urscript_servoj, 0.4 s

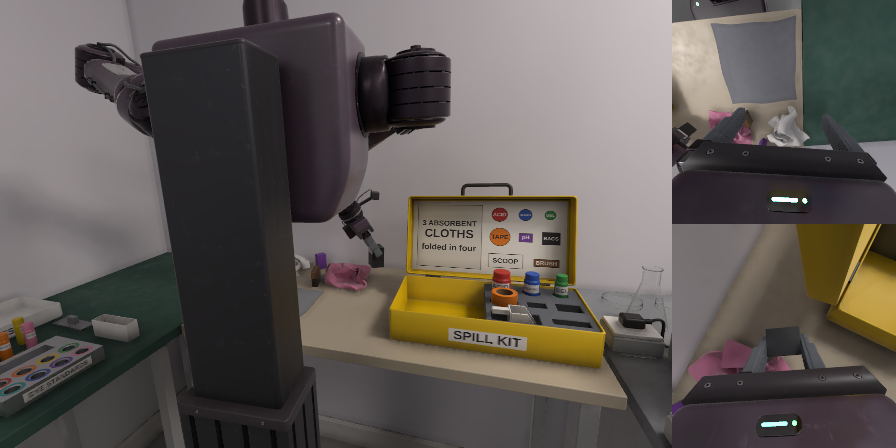R joints 92 -4 -121 73 -83 -9 52, 519 -73 129, 23 -44 -87, -89 -45 -1, 43. L joints 144 59 -140 117 -78 21 124, 419 313 311, 0 0 -100, 26 97 0, 110. Torso joints 819. Base. Camera -508 -256 450, 94 27 -22, 27 -96 -5
servoj([1.5970, -0.0723, -2.1190, 1.2692, -1.4499, -0.1561, 0.9150]) # right
rq_move(156) # right
servoj([2.5047, 1.0342, -2.4443, 2.0506, -1.3527, 0.3634, 2.1693]) # left
rq_move(0) # left
set_torso([0.819])
set_base([0.000, 0.000, 0.0000])

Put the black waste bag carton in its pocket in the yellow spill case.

servoj([1.8069, 0.0222, -2.2312, 1.7779, -1.3063, -0.0441, 1.2383]) # right
rq_move(172) # right
servoj([2.5034, 1.0320, -2.4469, 2.0498, -1.3487, 0.3623, 2.1700]) # left
set_base([0.000, 0.000, 0.0001])
